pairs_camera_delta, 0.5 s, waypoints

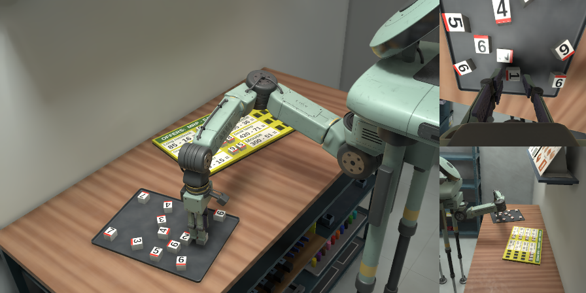R -52 230 1371, 4 82 57, 36 -54 76, 40. Base. Camera 1025, -4 -82 -57

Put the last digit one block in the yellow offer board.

position x=+0 y=+17 z=+13 rotation rx=-0.1 ry=+0.0 rz=+0.1 | base forward=+0 left=+0 turn_left=+0.0
